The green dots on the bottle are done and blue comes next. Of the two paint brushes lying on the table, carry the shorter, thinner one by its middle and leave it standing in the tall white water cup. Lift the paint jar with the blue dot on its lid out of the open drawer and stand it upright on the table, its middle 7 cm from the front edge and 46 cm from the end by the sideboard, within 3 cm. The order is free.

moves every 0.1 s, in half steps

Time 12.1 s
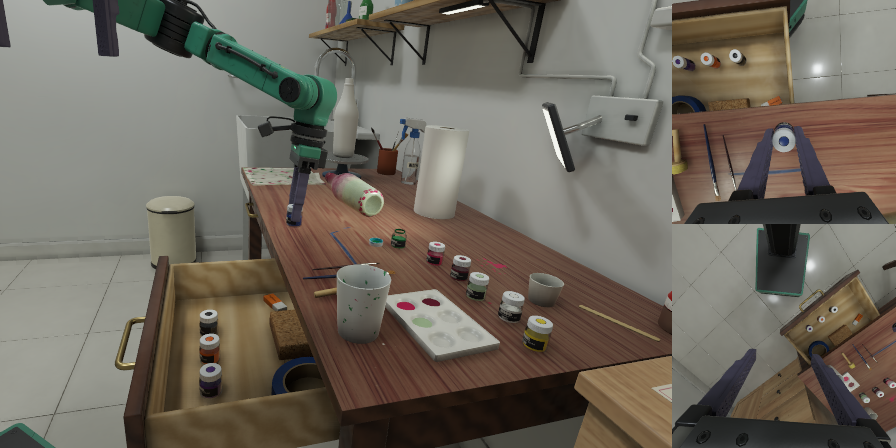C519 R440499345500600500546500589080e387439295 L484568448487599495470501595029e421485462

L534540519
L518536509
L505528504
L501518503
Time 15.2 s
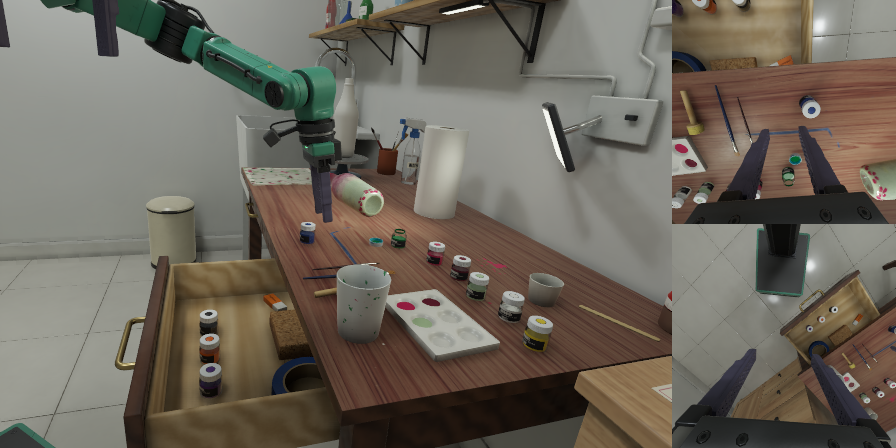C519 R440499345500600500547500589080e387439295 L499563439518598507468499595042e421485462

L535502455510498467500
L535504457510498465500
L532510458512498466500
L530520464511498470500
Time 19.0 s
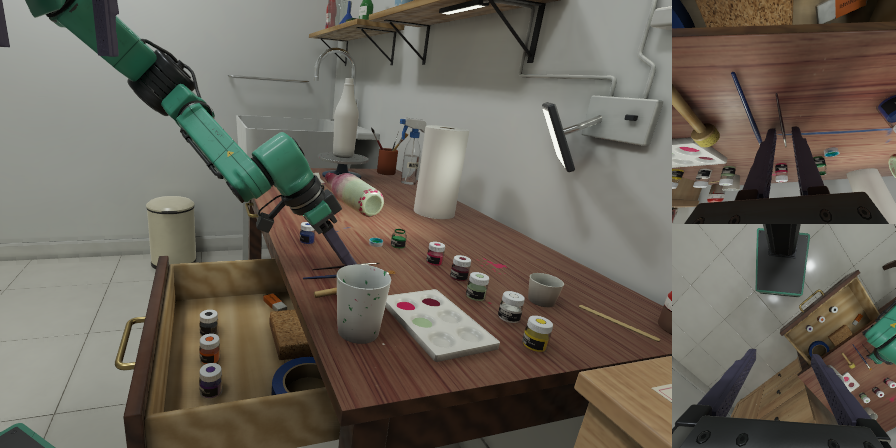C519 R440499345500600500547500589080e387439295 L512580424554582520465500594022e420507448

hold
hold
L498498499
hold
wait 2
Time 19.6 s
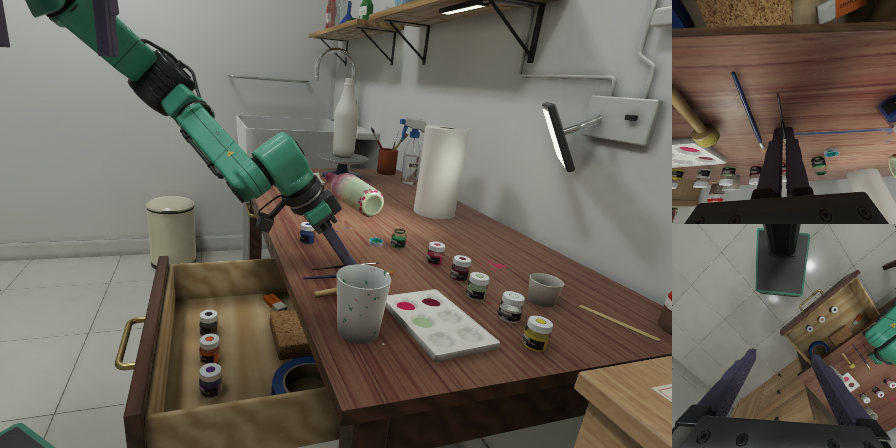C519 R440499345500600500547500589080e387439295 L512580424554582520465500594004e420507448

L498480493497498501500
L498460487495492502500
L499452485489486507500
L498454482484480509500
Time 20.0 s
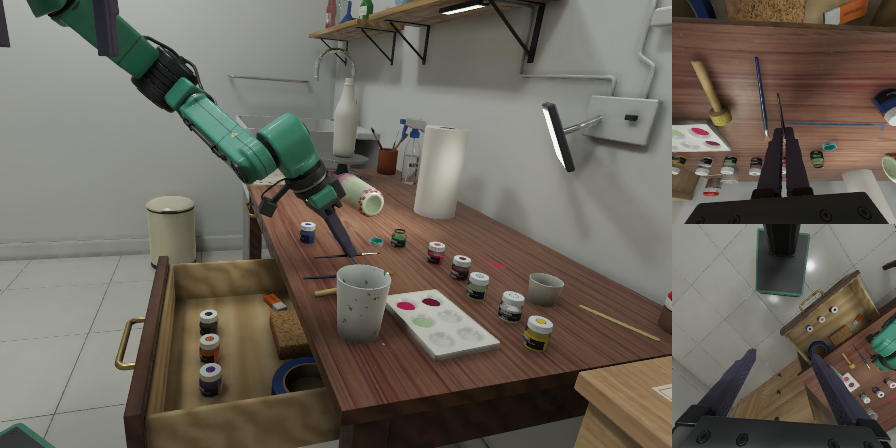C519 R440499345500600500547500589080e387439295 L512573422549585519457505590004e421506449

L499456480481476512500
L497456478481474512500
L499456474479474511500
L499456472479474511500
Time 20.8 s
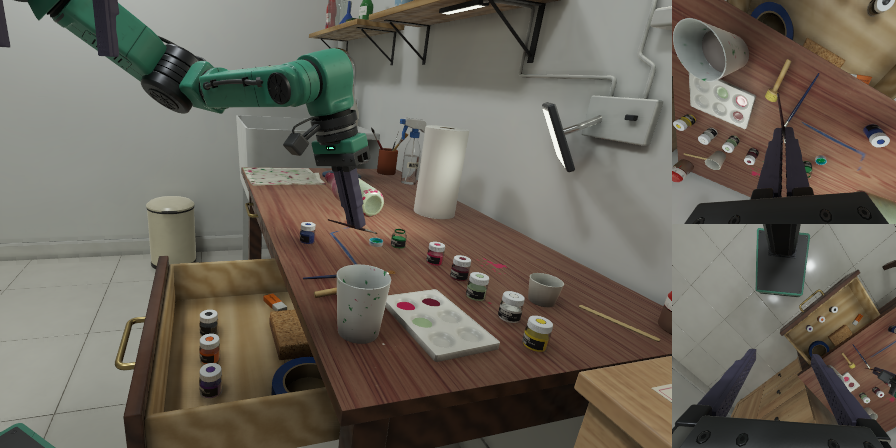C519 R440499345500600500547500589080e387439295 L512555409528596504424519562004e429505440

L498466463479474511500
L499468461481474512500
L500470460481474512500
L499470457479474511500
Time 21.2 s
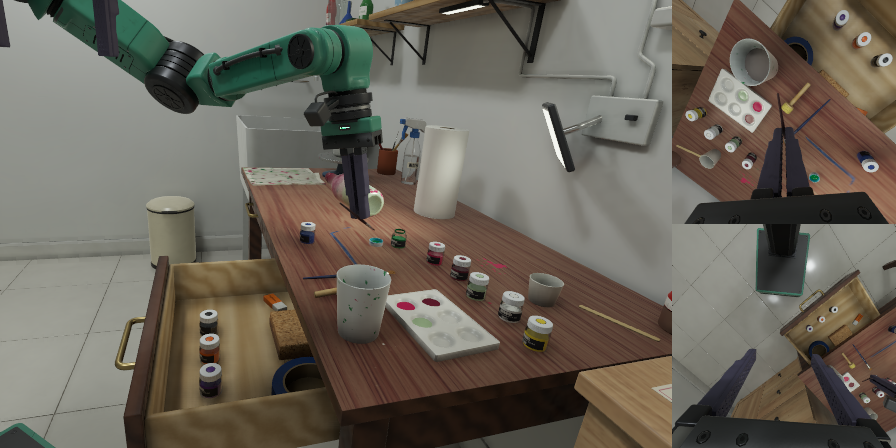C519 R440499345500600500547500589080e387439295 L513549401518598494412519543004e434504433

L499470457479474511500
L498472459479474511500
L499474457479474511500e515488476
L499474455479474511500
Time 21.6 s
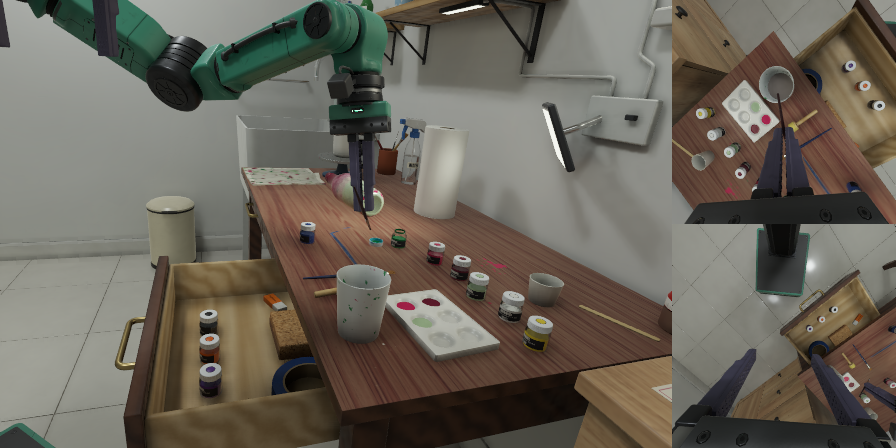C519 R440499345500600500547500589080e387439295 L513543391512597481404516521004e437502427

L499478455480474510500
L498482452478474509500
L499486451477474511500
L499490451479476511500
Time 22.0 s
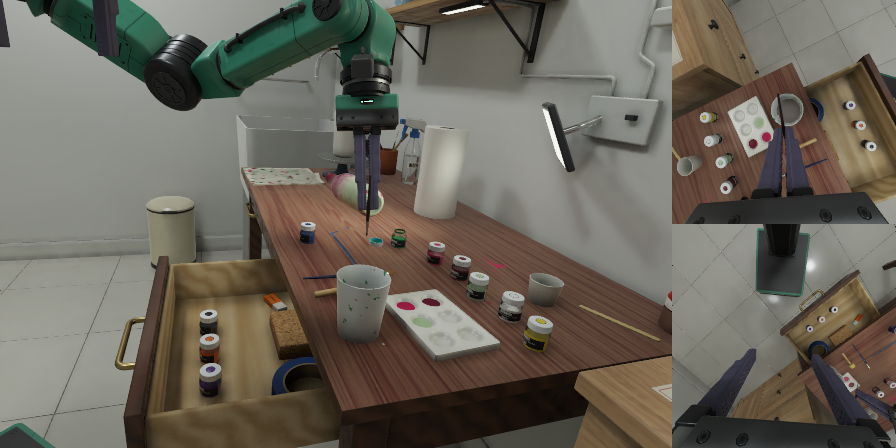C519 R440499345500600500547500589080e387439295 L514540381509594467400509499004e438502422

L498494452481476510500
L497498454482478508500
L499504455485482507500
L499508455489486507500
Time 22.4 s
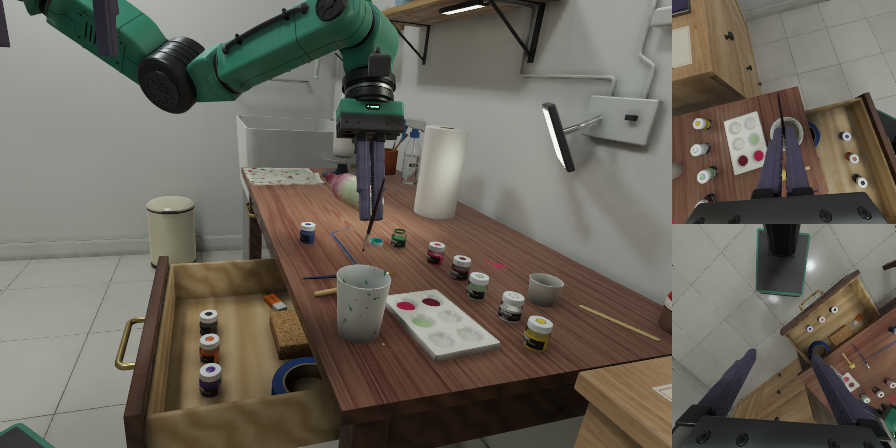C519 R440499345500600500547500589080e387439295 L514541371508590457401501484004e439503416

L498506463495492502500
L498506471498498499500
L497502484
hold
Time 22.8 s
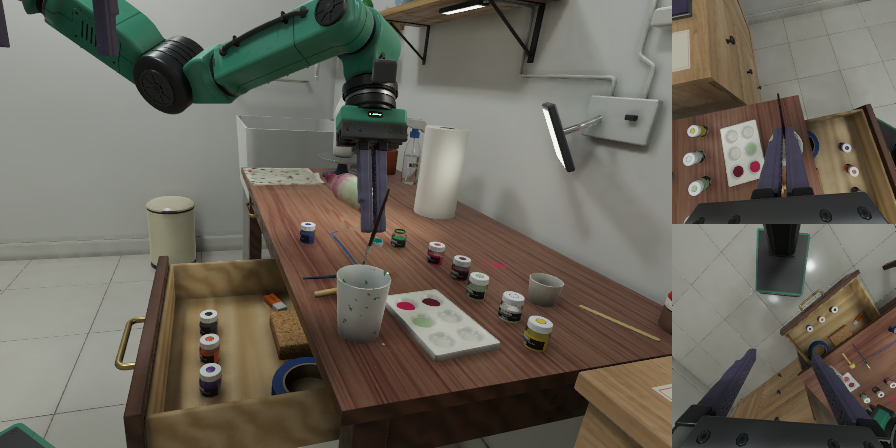C519 R440499345500600500547500589080e387439295 L514542365508589456402500481004e439503413

L497498501
hold
hold
hold
L497520503
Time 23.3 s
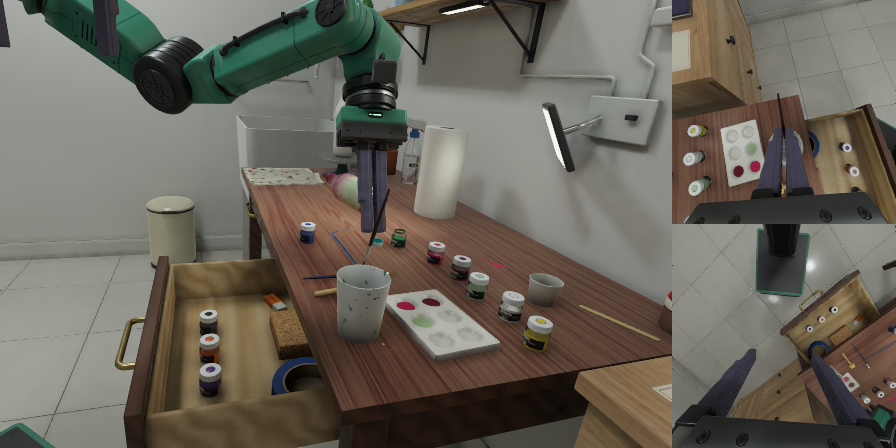C519 R440499345500600500547500589080e387439295 L514542366508589455402500482004e439503413

L495546507
L494564511
L495572513
L495566513
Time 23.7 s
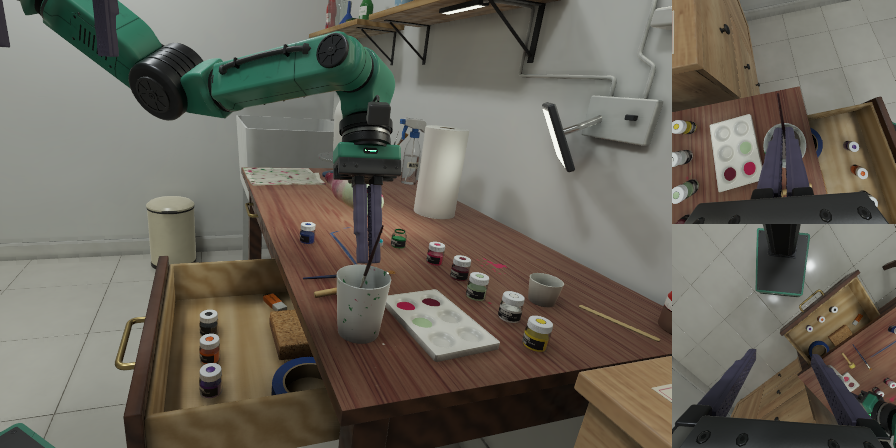C519 R440499345500600500547500589080e387439295 L514556368508589455402500482004e437505413

L495554509
L496538505
L494524504
L495510502
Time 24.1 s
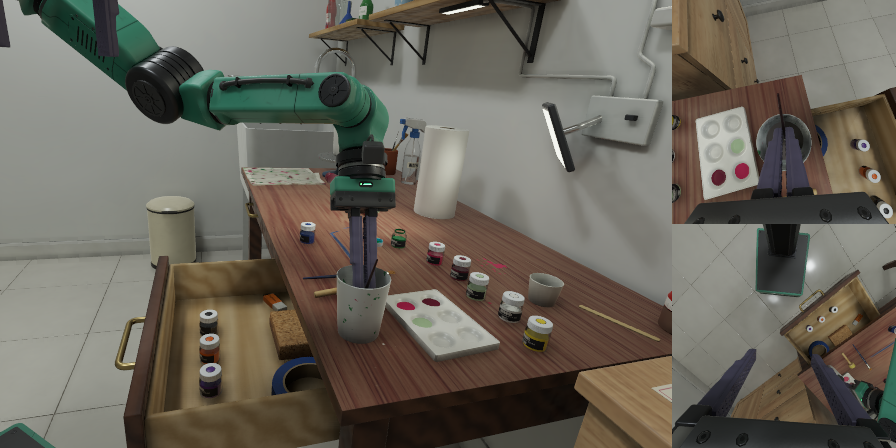C519 R440499345500600500547500589080e387439295 L514565370508589455402500482004e436507413

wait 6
L496498499
hold
hold
hold
L496496499500500500514
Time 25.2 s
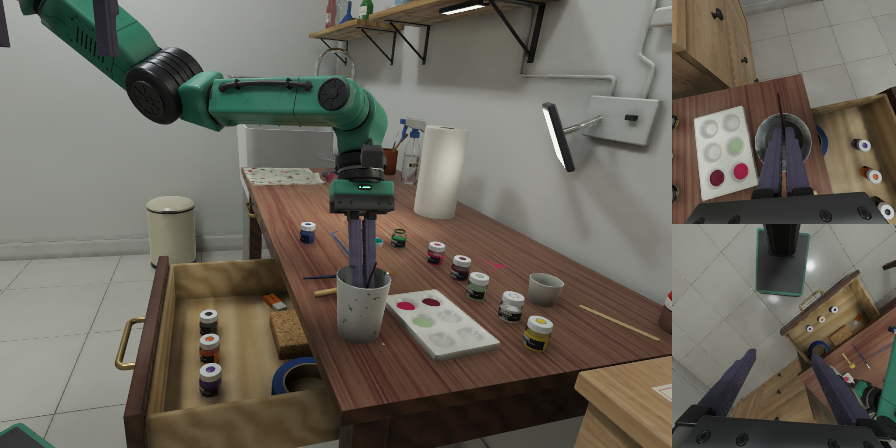C519 R440499345500600500547500589080e387439295 L514566369508589455402500482004e436507413

hold
hold
hold
L494486504
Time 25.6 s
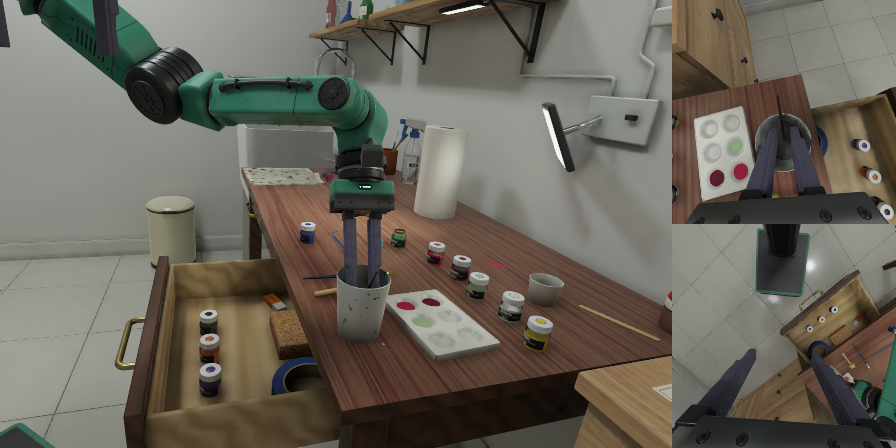C519 R440499345500600500547500589080e387439295 L513565369508589455402500482018e436507413

L494464511
L492440516
L486424521e499498532
L479420522
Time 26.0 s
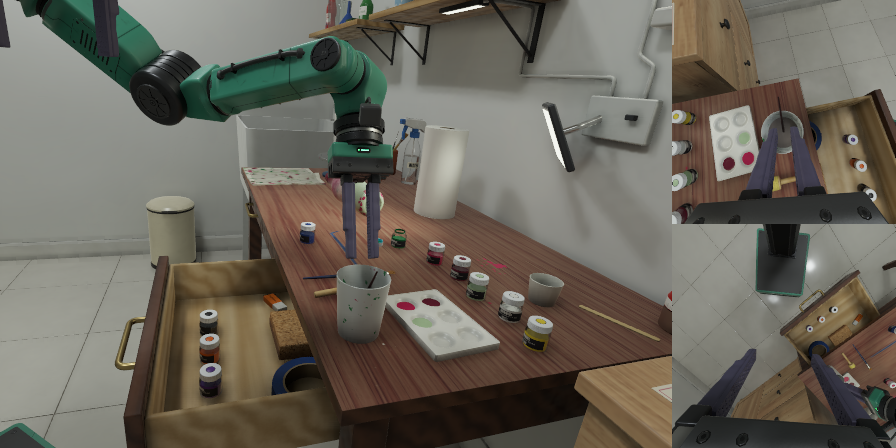C519 R440499345500600500547500589080e387439295 L512552373509589456402500481018e435508418

L475420523
L472428519
L473440516
L478452513
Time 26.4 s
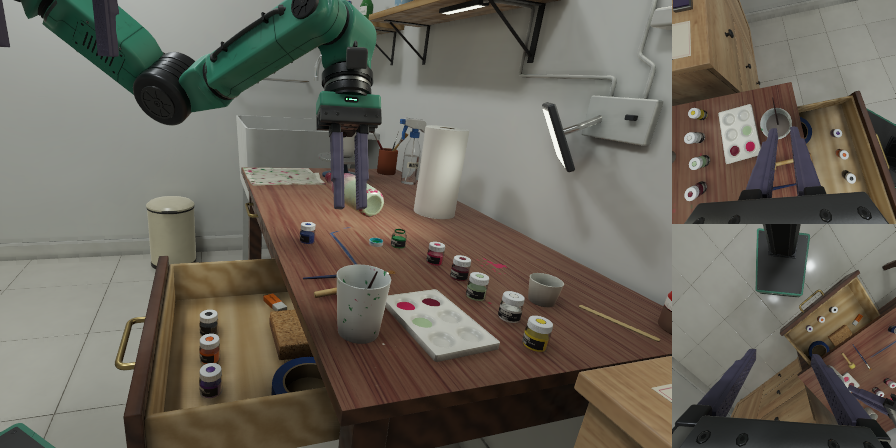C519 R440499345500600500547500589080e387439295 L507539377509589456402501481018e433508423

L481462510
L485474505
L492488504
L496496501500500500500
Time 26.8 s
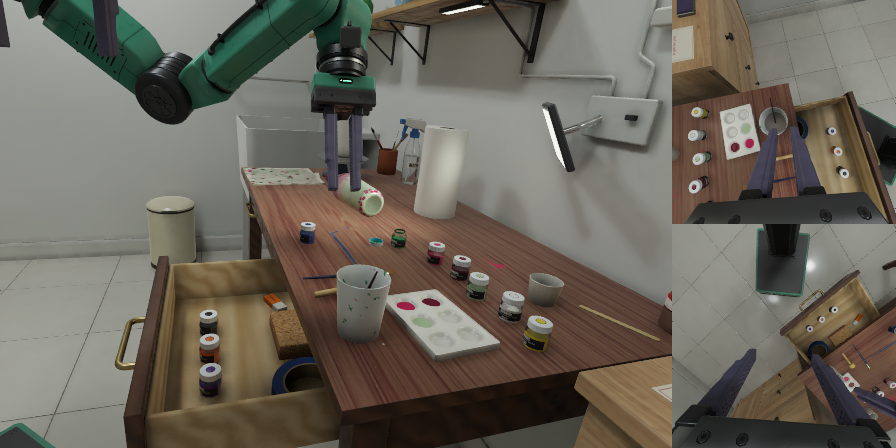C519 R440499345500600500547500589080e387439295 L505534379508589455402500481018e433508425

hold
hold
hold
hold
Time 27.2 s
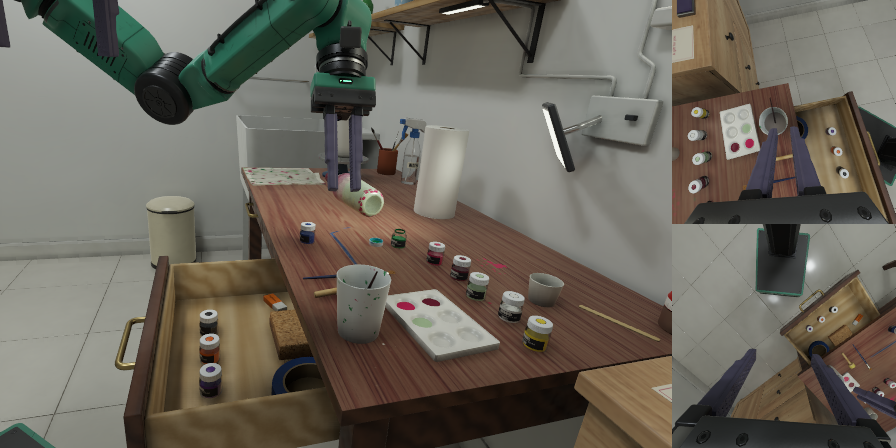C519 R440499345500600500547500589080e387439295 L505534379508589455402500481018e433508425

hold
hold
hold
hold
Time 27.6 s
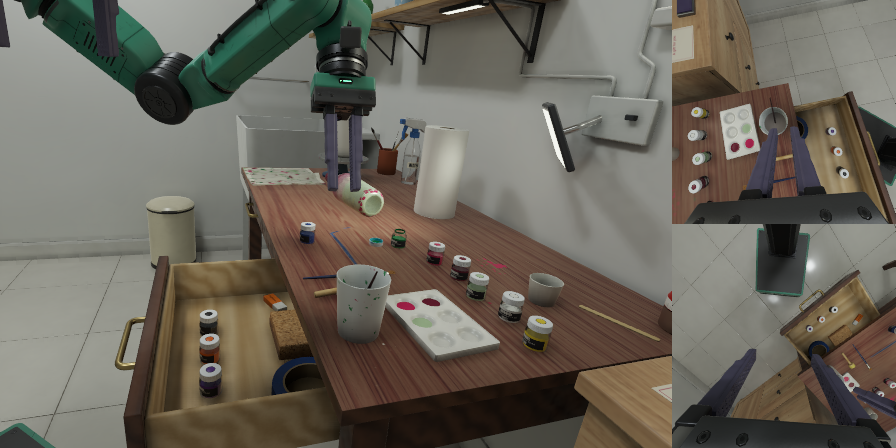C519 R440499345500600500547500589080e387439295 L505534379508589455402500481018e433508425

done
